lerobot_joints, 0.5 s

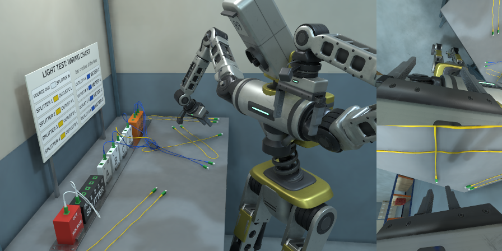R joints 34 128 -98 116 88 -68 -22, -55 -551 82, -65 -3 -76, 16 -98 -10, 30. L joints 152 57 -82 135 -27 100 -92, 158 176 387, 8 -5 -100, -1 -100 5, 110. Torso joints 449. Base. Camera 792 741 726, -46 -80 -39, -86 51 -3
{"right_j1.pos": 34.4, "right_j2.pos": 128.0, "right_j3.pos": -97.6, "right_j4.pos": 116.4, "right_j5.pos": 88.0, "right_j6.pos": -68.0, "right_j7.pos": -22.4, "right_grip.pos": 28, "left_j1.pos": 152.3, "left_j2.pos": 57.5, "left_j3.pos": -82.3, "left_j4.pos": 135.0, "left_j5.pos": -26.5, "left_j6.pos": 100.3, "left_j7.pos": -92.1, "left_grip.pos": 100, "t1.pos": 448.6, "forward.pos": 0.0, "left.pos": 0.0, "turn_left.pos": 0.0}

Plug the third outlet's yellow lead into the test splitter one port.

{"right_j1.pos": 30.9, "right_j2.pos": 116.7, "right_j3.pos": -108.2, "right_j4.pos": 110.5, "right_j5.pos": 83.8, "right_j6.pos": -68.5, "right_j7.pos": -6.0, "right_grip.pos": 28, "left_j1.pos": 152.3, "left_j2.pos": 57.5, "left_j3.pos": -82.3, "left_j4.pos": 135.0, "left_j5.pos": -26.6, "left_j6.pos": 100.3, "left_j7.pos": -92.1, "left_grip.pos": 100, "t1.pos": 448.9, "forward.pos": 0.0, "left.pos": 0.0, "turn_left.pos": 0.0}
